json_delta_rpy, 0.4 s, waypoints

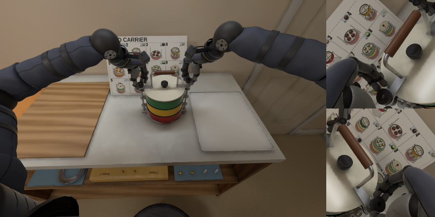R 601 7 1050, -1 0 -100, 77 63 0, 20, tips 14 29 124, 24 64 125, 6 65 125, -10 43 56, -22 41 51. L 551 204 1038, 0 0 -100, -98 19 0, 33, tips 15 -23 124, 24 -70 125, 6 -70 125, -10 -40 67, -22 -39 60. Base. Head 12 48. Camera 127 17 1383, 66 14 -74, 21 -98 0

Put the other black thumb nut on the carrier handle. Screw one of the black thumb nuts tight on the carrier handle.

{"right": {"position": {"x": 0.4, "y": 0.3, "z": -7.7}, "grip": 0.05, "thumb": {"thumb_x": 1.2, "thumb_y": 12.6, "thumb_z": -3.5}, "index": {"index_x": -1.0, "index_y": -5.8, "index_z": -1.8}, "middle": {"middle_x": -0.5, "middle_y": -6.9, "middle_z": -2.6}, "ring": {"ring_x": -0.3, "ring_y": -0.5, "ring_z": -0.5}, "little": {"little_x": 0.7, "little_y": -0.9, "little_z": 0.8}}, "left": {"position": {"x": 0.0, "y": -0.1, "z": 0.0}, "thumb": {"thumb_x": 0.1, "thumb_y": -0.6, "thumb_z": 0.2}, "index": {"index_x": -0.1, "index_y": -0.2, "index_z": -0.1}, "middle": {"middle_x": 0.3, "middle_y": 0.4, "middle_z": -0.1}, "ring": {"ring_x": -0.1, "ring_y": -0.1, "ring_z": 0.3}, "little": {"little_x": 0.4, "little_y": -0.3, "little_z": -0.5}}, "base": {"forward": 0.1, "left": 0.0, "turn_left": 0.0}}
